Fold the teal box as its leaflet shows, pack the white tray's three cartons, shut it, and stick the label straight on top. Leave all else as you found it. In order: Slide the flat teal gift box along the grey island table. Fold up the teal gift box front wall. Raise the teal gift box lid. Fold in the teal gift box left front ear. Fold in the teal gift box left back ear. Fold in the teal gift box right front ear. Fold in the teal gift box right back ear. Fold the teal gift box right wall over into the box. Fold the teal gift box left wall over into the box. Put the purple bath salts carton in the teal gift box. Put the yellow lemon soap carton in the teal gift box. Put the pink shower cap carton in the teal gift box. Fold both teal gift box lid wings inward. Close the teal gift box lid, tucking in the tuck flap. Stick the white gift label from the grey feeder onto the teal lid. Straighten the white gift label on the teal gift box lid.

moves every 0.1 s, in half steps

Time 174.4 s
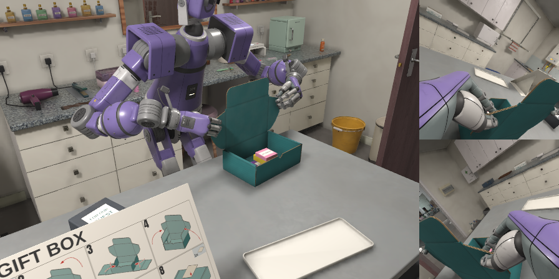C526 R501612504558542569577500436001t515538625i521555625m504553626r487552622e392615521 L561612554422542454450500586000t515462625i521447626m504448626r487449622e557615662

Rt500500499i500495500 Lt502479491i499511494m500504497
Rt500505499i500499500m500498499r500498500 Lt504471486i499515492m501506496
Rt501516496i499496498m500495498r500496500 Lt503473487r501505497
Rt502526490i499490495m500492496 Lt503473487i498516493m501507496r501507497
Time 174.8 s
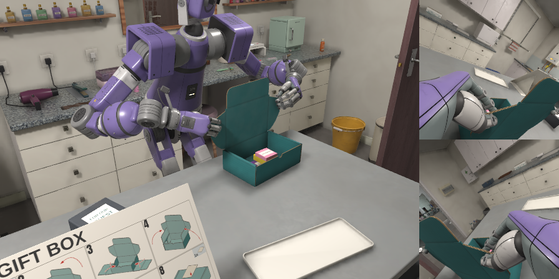C526 R501612504558542569577500436000t515539625i521554625m504552626r487550622e392615521 L561612554422543455450500586000t516460624i523447625m505448625r487450622e557615662

Rt503531486i499485493m501490495r501495498 Lr501506497
R500500500t503529486r502494497 Lm500507497
Rm501490495r502494497
Rr501495498
Ri497485493r501496498
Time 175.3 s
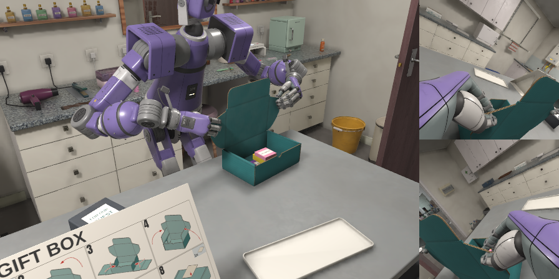C526 R501612504558542569577500436000t516540625i523554625m505552626r488549622e392615521 L561612554422542454450500586000t515460624i519447625m505448625r487451622e557615662

hold
hold
hold
R502500498500492502500 L502502498502508498500
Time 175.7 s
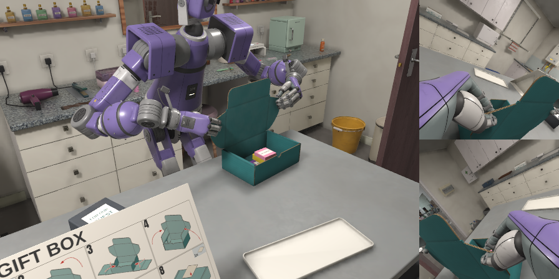C526 R501612504558542570577499436000t516541625i520554625m504552626r488549622e392615521 L561612554422542455450500587000t515460624i519447625m505448625r487451622e557615662

R506500496496478504500 L502502494502522496500
R508500492492468506500 L504502490504534492500
R510502492492464506500 L504502488504536490500
R510502494492466506500 L504502490504536490500t502473487i501517492m500506497
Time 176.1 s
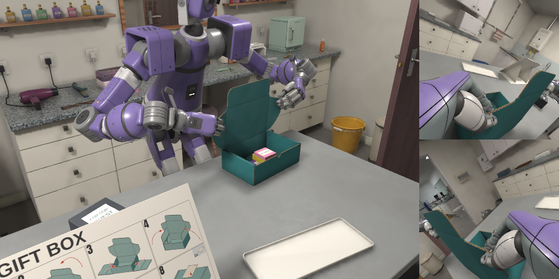C526 R503613503540547578589499455000t516541625i520554625m504552626r488549622e398614512 L561612553416548474471501596000t515460624i519447625m505449625r487452621e567613655

R508500494492466504500 L502502490502534490500
R510500494490468504500 L502502490502532490500
R510500494490468504500 L502500490502532490500r501502499
R510500496490468504500 L502500488502534490500
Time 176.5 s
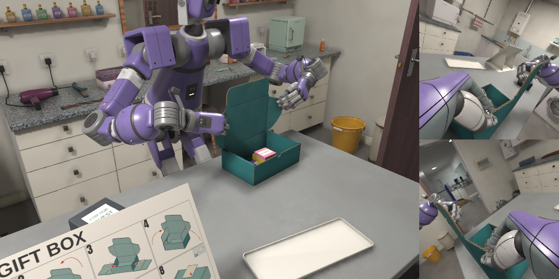C526 R504612503520553582597499477000t516541625i520554625m504552626r488548621e408613503 L562612551416553494494501600000t516460624i520446625m504448625r488453621e575611645

R510500496490468504500 L502500488502534490500
R512500494488466504500 L500500488500534488500
R516500494488468504500t501528487 L500500484498532486500
R518500494486468502500 L500500482498532486500
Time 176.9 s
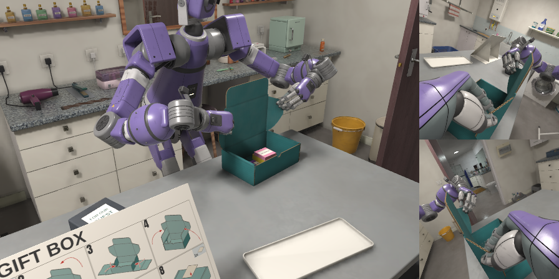C526 R505612502503558581600499497000t516541625i520554625m504552626r488548621e420612496 L562612549420559511514501599000t516460624i520446625m504449625r488453621e580611632

R520500494486468502500 L500500480498532486500t500473487r500501500
R520500494486470500500 L500500480498532488500
R520502496486470498500 L498500480496532488500
R520502500486470498500 L494500480494530488500m500504497r501502499
